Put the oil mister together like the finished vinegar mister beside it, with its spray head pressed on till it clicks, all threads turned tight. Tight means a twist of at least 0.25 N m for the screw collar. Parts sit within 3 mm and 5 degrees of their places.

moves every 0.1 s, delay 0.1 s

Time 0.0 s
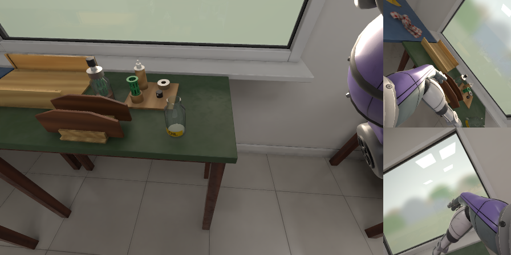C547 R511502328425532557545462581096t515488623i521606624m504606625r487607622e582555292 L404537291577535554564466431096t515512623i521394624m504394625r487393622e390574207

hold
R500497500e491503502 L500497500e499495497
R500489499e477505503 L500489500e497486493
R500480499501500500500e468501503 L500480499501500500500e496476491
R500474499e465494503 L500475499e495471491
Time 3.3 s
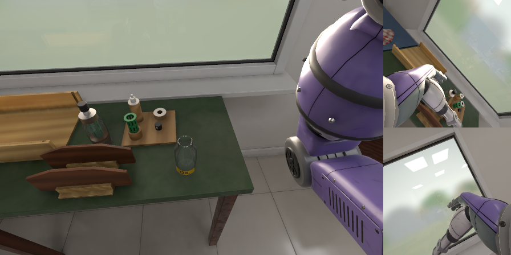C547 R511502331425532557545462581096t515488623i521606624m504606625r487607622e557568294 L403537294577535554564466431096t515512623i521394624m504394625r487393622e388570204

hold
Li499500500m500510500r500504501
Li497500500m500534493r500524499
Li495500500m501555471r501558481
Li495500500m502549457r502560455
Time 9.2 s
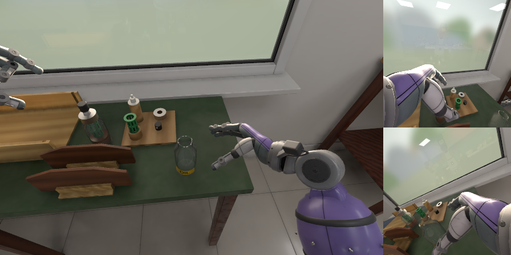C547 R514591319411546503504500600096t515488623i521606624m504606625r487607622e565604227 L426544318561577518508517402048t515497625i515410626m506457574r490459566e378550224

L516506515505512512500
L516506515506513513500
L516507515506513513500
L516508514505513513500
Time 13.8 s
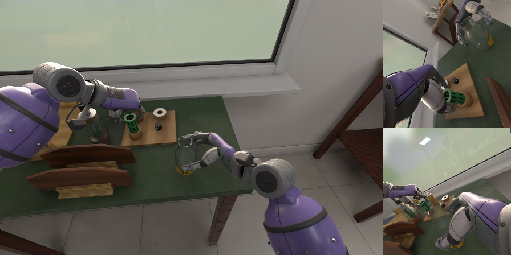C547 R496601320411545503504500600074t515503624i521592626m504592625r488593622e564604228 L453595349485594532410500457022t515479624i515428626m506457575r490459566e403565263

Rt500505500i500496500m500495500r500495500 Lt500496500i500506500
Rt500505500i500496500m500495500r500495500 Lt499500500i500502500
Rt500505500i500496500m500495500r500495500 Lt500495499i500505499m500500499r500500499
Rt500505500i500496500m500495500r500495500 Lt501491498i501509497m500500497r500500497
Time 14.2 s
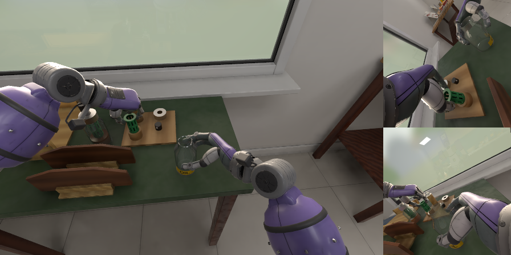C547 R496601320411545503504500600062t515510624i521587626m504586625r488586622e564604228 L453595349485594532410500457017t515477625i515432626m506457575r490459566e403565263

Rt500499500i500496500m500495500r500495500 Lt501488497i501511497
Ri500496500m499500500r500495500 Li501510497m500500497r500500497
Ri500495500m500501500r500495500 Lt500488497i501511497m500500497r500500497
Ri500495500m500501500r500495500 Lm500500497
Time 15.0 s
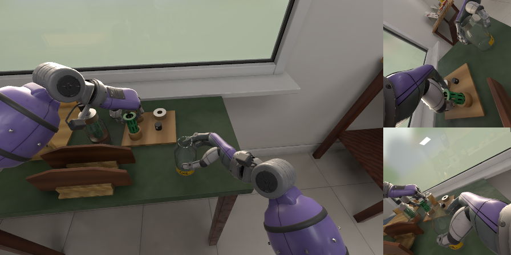C547 R496601320411545503504500600056t515510624i521581626m504582626r488579622e564604228 L453595349486594532410500457013t515473624i516435625m506456567r490459559e403565263

Rt500518498i500491499m500494499r500497499 L500499500m500500497
R500501501 L500492500t501487497
R500502501 L500481500m500499498r500499499
R500502500 L501468499
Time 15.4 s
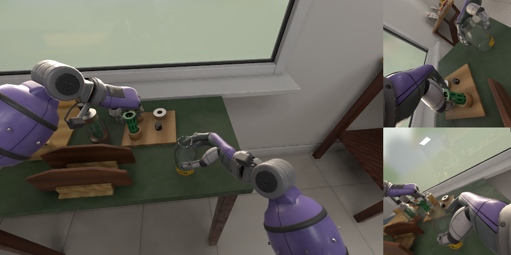C547 R496601320411545503504500600054t516511624i521580625m504581625r488578621e564604228 L453593349486594532410501457013t515473624i516435625m506456564r490458557e403565263

R500503500 L503458498500501501500t501486497i502514496m500499499r500499499
L510453493500502501500
L519452487499503500500t501486496
L529458481499503500500
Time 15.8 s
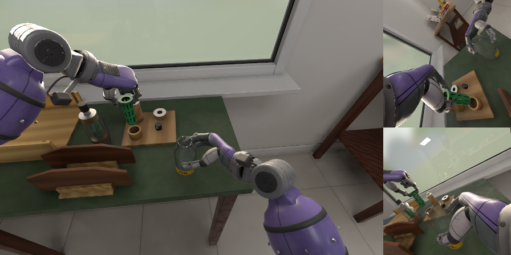C547 R496601320411545503504500600054t516511624i521580625m504581625r488578621e565604228 L456575347485594532409500459013t515473624i516435625m506455563r490457556e403559267

L536466476500503500500
L541474472500504500500
L543481470499504500500
L544489470499503500500
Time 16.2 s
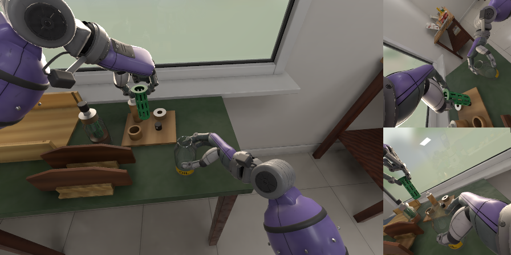C547 R496601320411545503504500600054t516511624i521580625m504581625r488578621e564604228 L471562336487593533407500464013t515473624i516435625m506455563r490457556e406554272

Rt498517498r500498500 L546494469500503500500
L545500470500503499500
L540505473500503499500
L527509481
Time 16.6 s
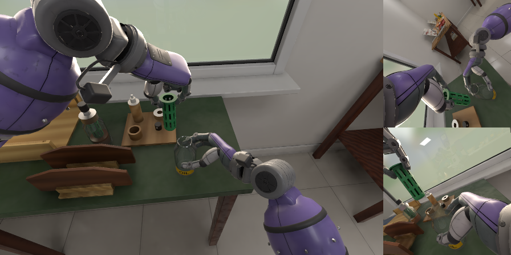C547 R496601320411545503504500600054t516511624i521580625m504581625r488578621e564604228 L490560323489594533405500467013t515473624i516435625m506455563r490457556e414554278

L514509490499502500500
L505506496t502487497
L503504499e499499500
hold
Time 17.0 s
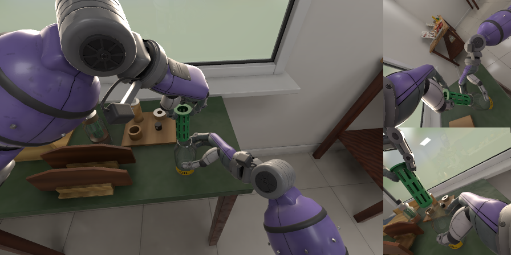C547 R496601320411545504504500600054t516511624i521580625m504581625r488578621e564604228 L496563319489594533405500470013t515473624i516435625m506455563r490457556e418556279

hold
Rt497517498 L500500500
hold
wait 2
L500503500503500500500
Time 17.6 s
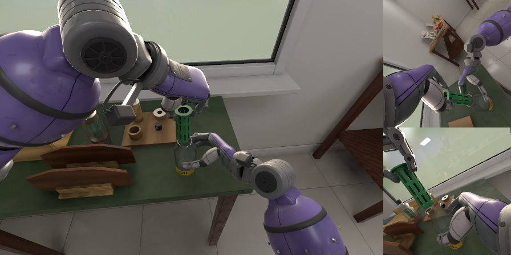C547 R496601320411545504504500600054t516511624i521580625m504581625r488578621e564604228 L496563319489594533405500470013t515473624i516435625m506455563r490457556e417555279

L500506499506500499500
L500508498507500499500
L500509498506500499500
L500508499t502486496i501514496
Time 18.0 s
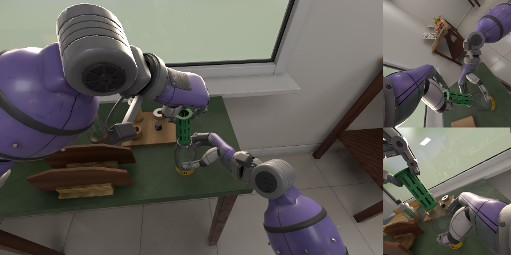C547 R496601320411545504504500600054t516511624i521580625m504581625r488578621e564604228 L496566319490591540405503470013t516473624i516435625m506455563r490457556e416558277

L500507500501501500500
L499505500500508500500
L498504500500516500500
L497503500500520500500
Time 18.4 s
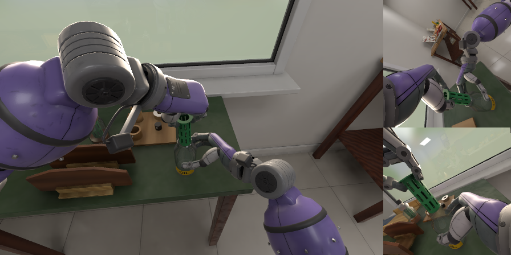C547 R496601320411545503504500600054t516511624i521580625m504581625r488578621e564604228 L496568318494590542403504477013t516473624i515435625m506455563r490457556e414560275

L498502501500520500500
L498502501500520500500
L497503501500520500500
L497503501500520500500
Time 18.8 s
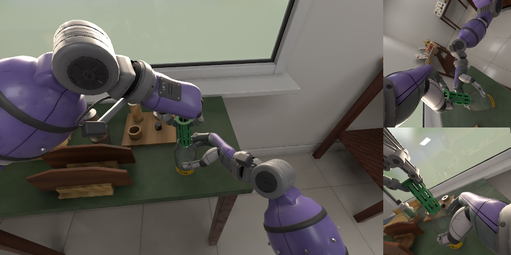C547 R496601320411545503504500600054t516511624i521580625m504581625r488578621e564604228 L495569318506590543400504507013t516473624i515435625m506455563r490457556e411559273

L498503501500519500500
L499502501500512500500
hold
L500500500
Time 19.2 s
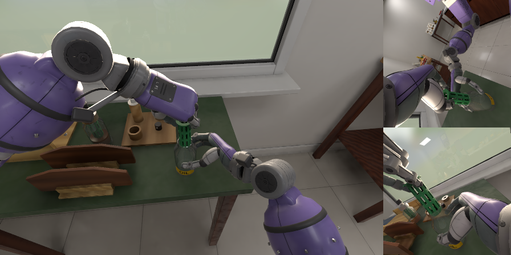C547 R496601320411545503504500600054t516511624i521580625m504581625r488578621e564604228 L495570319515590541404504528013t516473624i515435625m506455563r490457556e410559273

hold
L500501500
L500508500
L500516500
Rt496517497i499491499r501498500 L500524500
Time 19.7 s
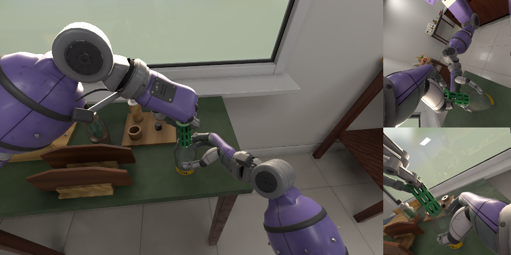C547 R496601320411545503504500600054t515511624i521580625m504581625r488578621e564604228 L495571318515590541404504528013t516473624i515435625m506455563r490457556e410560273

L500528501
L500526501
L500520500t500487497
L500510500
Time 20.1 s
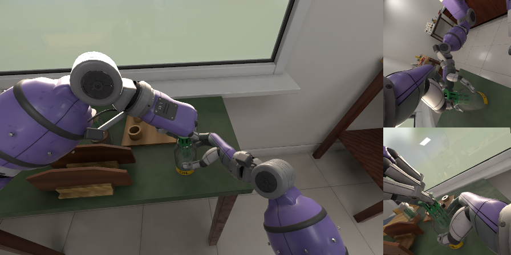C547 R496601320411545504504500600054t515511624i521580625m504581625r488579621e564604228 L495582319515590540404504528013t516473624i515435625m506455563r490457556e410565269

L500504500
L500501500
hold
hold
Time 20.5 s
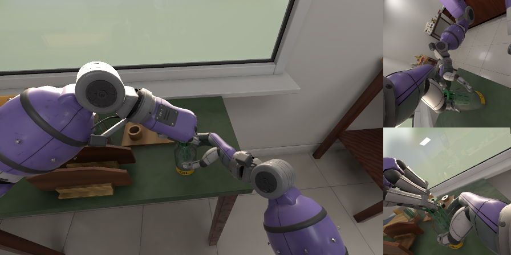C547 R496601320411545504504500600054t515511624i521580625m504581625r488579621e564604228 L495585319515590541404504528013t515473624i515435625m506455563r490457556e410566268

Rt498522497i499489499r500497500 Lt501489497i502511497
Rt499534492i499482497m501490498r500495500 L500502500t500496499i500504499
Rt500541489i499478496m501488498r500494499 L500503500t500501500i500499500
Rt501542488i500477495m500487497 L500504501t500501500i500499500
L500504501t500502500i500498500
L500505500t501502500i500498500
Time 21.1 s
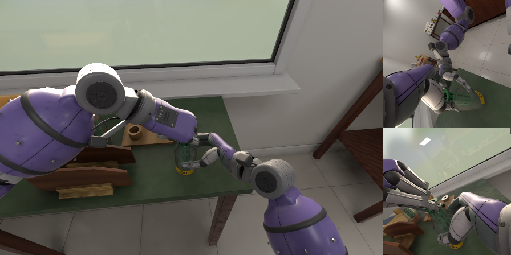C547 R496601320411545504504500600053t515512624i521580625m505581625r488578621e564604228 L495585319515590541404504528015t515474624i515434625m506455563r490457556e410567268

Lt501506500i500493500m500500502r500501502
L500503501t501513500i500485500r500501505
L500496501t501516500i501482500m500500506r500501505
L499486502t500509500i500489500m500500506r500501505
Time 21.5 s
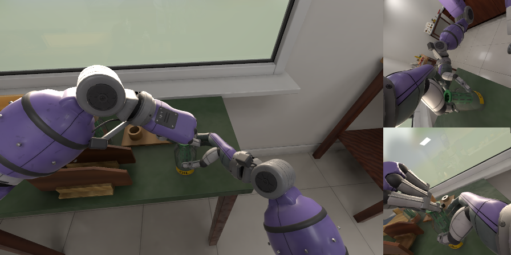C547 R496601320411545503504500600053t515512624i521580625m504581625r488578621e564604228 L495586318515590540404504528025t515481624i515427625m506455564r490458558e410567267

L491478510499495500500t500502500i500498500m500500506r500501505
L481475520499489500500m500501505r500501505
L471479531499485501500t500498500m500501504
L465486537499483501500i500501500
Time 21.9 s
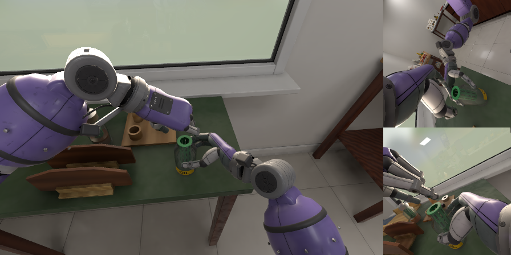C547 R496601320411545503504500600053t515512624i521579625m504581625r488578621e564604228 L491578322512591541402504521038t515489624i515417625m506456571r490459564e409563269

L463493538499483501500
L462495540499483501500
L463499540499483501500
L463501539499483501500
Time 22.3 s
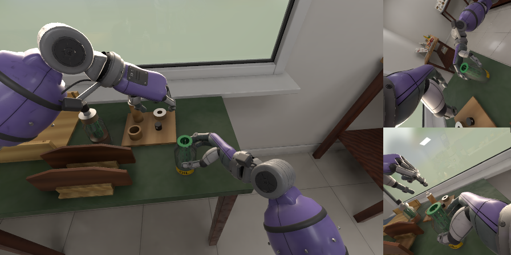C547 R496601320411545503504500600053t515512624i521580625m504581625r488578621e564604228 L476574338501591540400503496036t515488624i515418625m506457574r490460566e406558270

L463503539499483501500
L463505539500484501500
L465509537500484501500
L470512533500486501500
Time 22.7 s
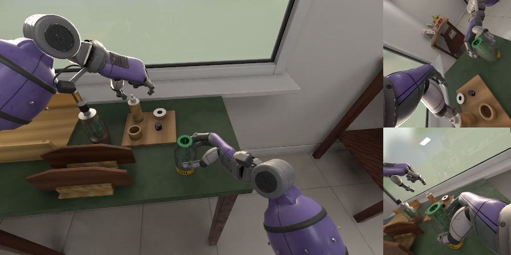C547 R496601320411545503504500600053t515512624i521579625m504581625r488578621e564604228 L460575355491592538404502473036t515488624i515418625m506457574r490460566e407555272

L478511524500489501500
L488508514500494501500
L495505507500497501500
L498503504
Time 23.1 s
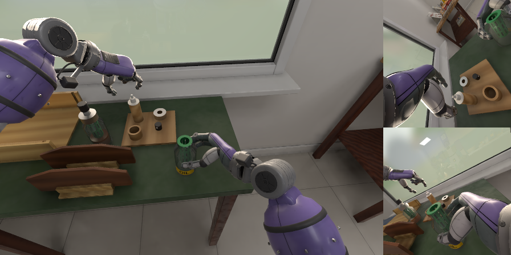C547 R496601320411545503504500600053t515512624i521579625m504581625r488578621e564604228 L450579365484592535409500458036t515488624i515418625m506457574r490460566e409554274

hold
hold
hold
L502506502500499500500t500495500i500506500
L505513504t500489500i500511500
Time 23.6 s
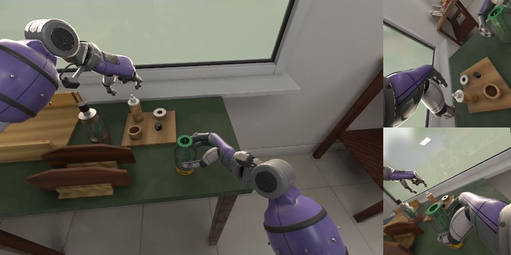C547 R496601320411545503504500600053t515512624i521579625m504581625r488578621e564604228 L449580365483592535410500457036t515488624i515418625m506457574r490460566e410554275

L507521507t500495500i500505500
L506523508t501483497i502516497m500500498r500500498
L503522508t500499500i500503500m500500501r500500501
L499517506t499499501m500500501r500500501
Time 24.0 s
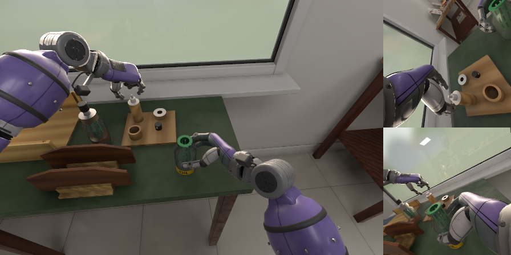C547 R496601320411545503504500600053t515512624i521579625m504581625r488578621e564604228 L451587368483592534410500456022t516479624i515428625m506457574r490460566e413557276

L499509503t500496500i500504500m500500501r500500501
Lt501480495i502520494m500500497r500500497
Lt500497500i500503500m499500500r500500499
Lt499507502i499491502m500500501r500500501
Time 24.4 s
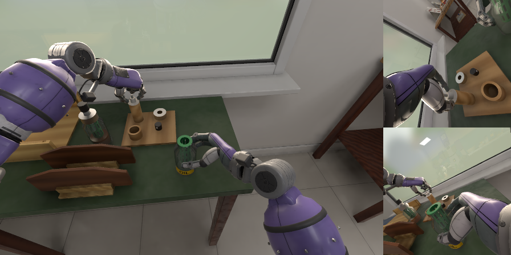C547 R496601320411545503504500600053t515512624i521579625m504581625r488578621e564604228 L451592369483592534410500456008t516470623i516438624m507457573r490460566e414558276

Lt499510502i499488502r500500502
Lt499502501i499498501
Lt500494500i500504500
Li500505500
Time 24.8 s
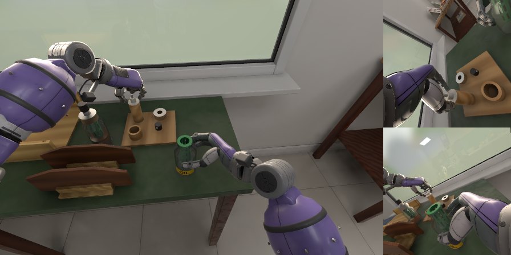C547 R496601320411545503504500600053t515512624i521579625m504581625r488578621e564604228 L451592369483592535410500456019t515476625i515430625m507457574r490460566e414558276

Lt500493500i500506500
Lt500495500i500505500
Lt500495500i500505500
Lt500497500i501506500
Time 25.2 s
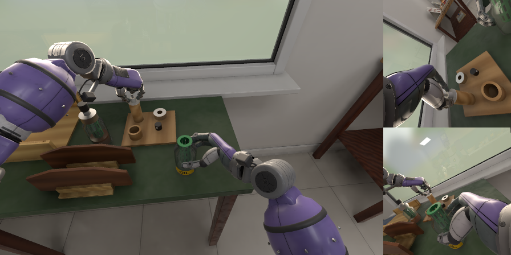C547 R496601320411545503504500600053t515512624i521579625m504581625r488578621e564604228 L451592369483592535410500456007t515468625i515437626m507457574r490460566e414558276

Lt501496499i501505499
Lt501490496i502510496m500500497r500500497
Lt502484494i503515494
L500499501t501483494m500500497r500500497
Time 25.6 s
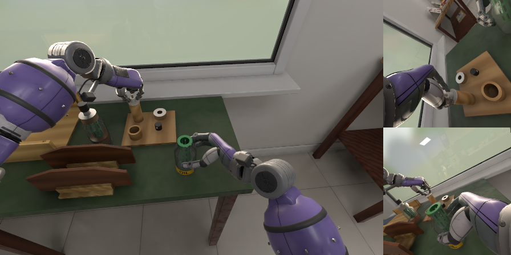C547 R496601320411545503504500600053t515512624i521579625m504581625r488578621e564604228 L451592369483592535410500456005t515467625i516439626m507457574r490460566e414558276

L500492500t501484495i502515495m500500497r500500497e497494501
L500483500m500500497r500500497e496490502
Rt502542488i498477495m501487498 L500471500t502485495m500500497r500500497e496486504
L501463500m500500497r500500497
